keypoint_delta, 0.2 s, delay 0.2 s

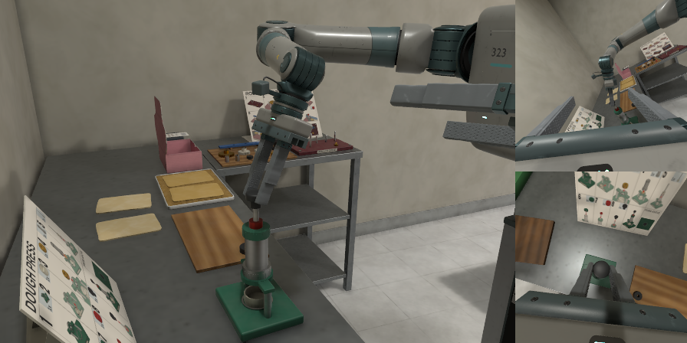R -7 310 762, -36 91 -20, -51 -1 86, 38. L 220 106 524, -61 7 79, 73 44 53, 128. Base. Camera 583, 0 33 95, 100 1 0

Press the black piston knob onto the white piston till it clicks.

R499500501513500480491500518 L500500500 B500500500
